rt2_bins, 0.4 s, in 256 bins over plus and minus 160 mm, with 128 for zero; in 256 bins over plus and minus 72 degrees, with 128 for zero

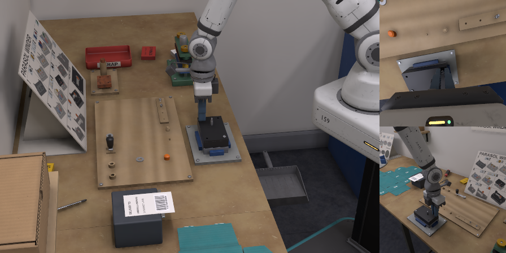R 366 -330 61, 0 1 -100, -56 -83 0, 9. Base. Camera 1316 889 1020, -50 -67 -54, -80 60 0

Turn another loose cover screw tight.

0 128 128 128 128 128 135 225 128 128 128
